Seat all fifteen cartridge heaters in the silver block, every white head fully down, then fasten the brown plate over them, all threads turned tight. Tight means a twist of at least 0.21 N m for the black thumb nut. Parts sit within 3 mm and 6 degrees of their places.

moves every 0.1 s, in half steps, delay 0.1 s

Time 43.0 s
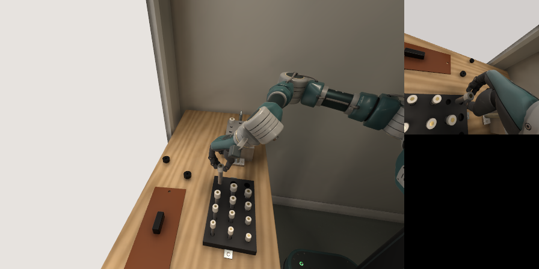C536 R510615363500600500423500563015t515531624i524562625m506562625r490540559l479539554e576572414

R530472600500516500500
R530476600502516499500l500501499
R528476598502516499500i498493498m500492497r499501499l500501499
R528478598500518500500
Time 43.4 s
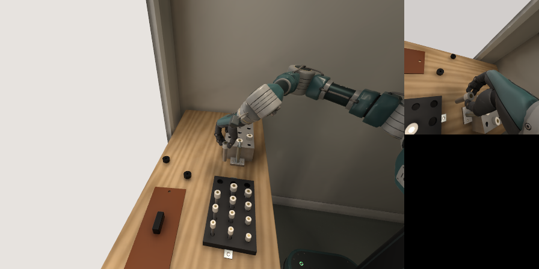C536 R517608388500600500432500573015t515532624i524561625m506562625r490541557l478541552e591569430

R528476600500518500500
R528476600502514499500r500502499l500501499
R528478594502512499500
R525484580500510500500
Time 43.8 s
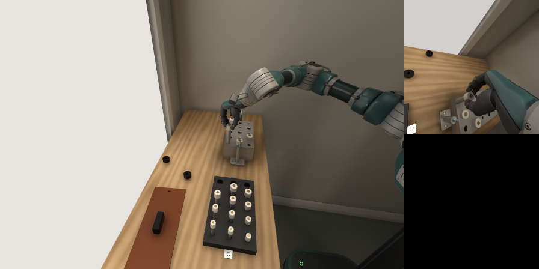C536 R523603410500600500440500580015t515532624i524561625m506562625r490543556l478542551e604569439

R518492565500508500500
R512504542502508499500
R507514519502506499500
R503520503
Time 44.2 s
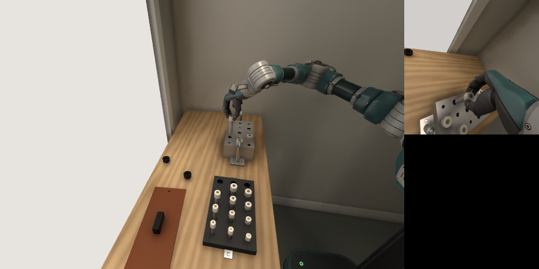C536 R526604421500600500445500583015t515532624i524561625m506562625r490543556l478542551e609570442

R504520499
R504512499
hold
R501498498
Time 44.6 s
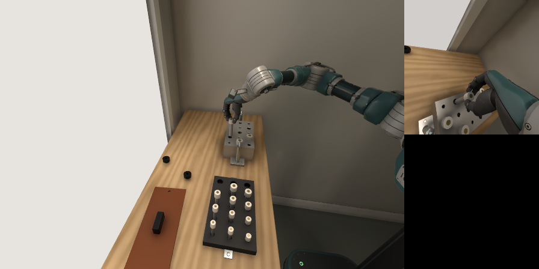C536 R526607421500600500445500584015t515532624i524561625m506562625r490543556l478542551e610571442

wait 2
R501500498
R499504496
R497508497
R499510498
